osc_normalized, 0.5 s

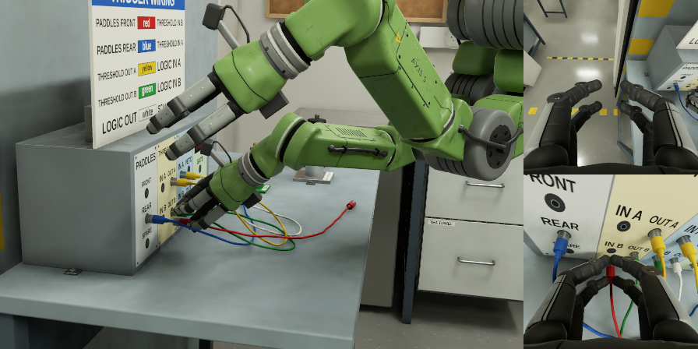R 592 112 953, 77 -18 -61, 0 -96 28, 0, tips 18 -7 146, 18 6 146, -18 9 146, -18 -10 146. L 493 470 1164, 79 -1 -62, 0 -100 1, 26, tips 18 21 147, 18 -21 147, -18 -21 147, -18 21 147. Base. Camera 238 1187 1300, 20 -95 -23, -98 -21 3

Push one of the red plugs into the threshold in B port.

[0.086, -0.012, 0.006, -0.001, 0.001, -0.007, 0.99, 0.000, 0.000, 0.000, 0.000, 0.000, 0.000, 0.000, 0.000, 0.000, 0.000, 0.000, 0.000, 0.000, 0.000, 0.000, 0.000, 0.000, 0.000, 0.60, 0.000, 0.000, 0.000, 0.000, 0.000, 0.000, 0.000, 0.000, 0.000, 0.000, 0.000, 0.000, 0.000, 0.000, 0.000]
